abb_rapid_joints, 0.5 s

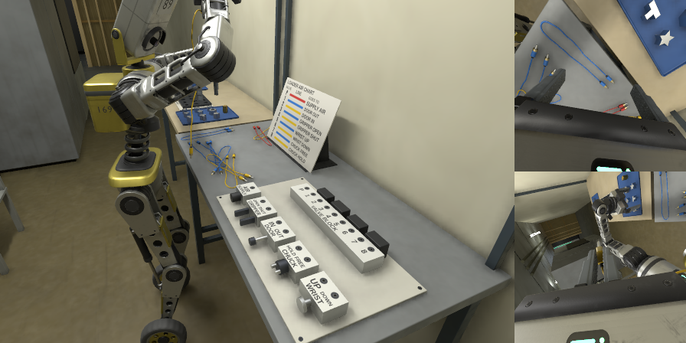R joints 117 26 -58 97 135 -62 -98, 275 73 1454, -14 89 -43, 7 -42 -90, 11. L joints 108 106 -95 125 93 -103 -21, 260 440 1067, 0 0 -100, 64 77 0, 110. Torso joints 476. Base. Camera 282 -1121 1491, 12 86 -49, 99 -14 0
T_ROB_R: MoveAbsJ [117.0,26.1,-57.9,96.9,135.5,-62.0,-97.9], vmax, fine, tool0;
T_ROB_R: g_MoveTo 11.0;
T_ROB_L: MoveAbsJ [108.1,106.3,-94.7,125.0,93.1,-103.3,-20.6], vmax, fine, tool0;
T_ROB_L: g_MoveTo 110.0;
Set_torso [476.3];
Set_base [0.0,0.0,0.0];

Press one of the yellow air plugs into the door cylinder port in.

T_ROB_R: MoveAbsJ [117.0,26.2,-57.9,96.9,135.4,-61.9,-97.9], vmax, fine, tool0;
T_ROB_R: g_MoveTo 0.2;
